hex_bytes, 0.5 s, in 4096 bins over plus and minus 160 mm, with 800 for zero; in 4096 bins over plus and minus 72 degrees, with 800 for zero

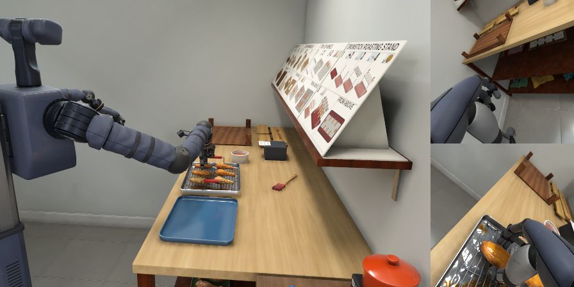R -53 529 1490, 0 100 0, 7 0 100, 40, tips 15 18 125, 23 74 125, 6 72 126, -10 42 59, -21 41 53. L -540 440 1794, 8 100 4, -86 9 -50, 37, tips 15 -9 118, 16 -80 113, 6 -44 74, -10 -40 66, -21 -39 60. Base. Camera 1471, 0 28 96, 100 -1 0

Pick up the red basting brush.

78A6C74AC7DB80981E6FB8007D480080083D7FF8008607FF8057F48497F980A8284C7645A6978C7FA7CACAC80A7897CE8068588018008007F48008008007FF7F97F3800800800
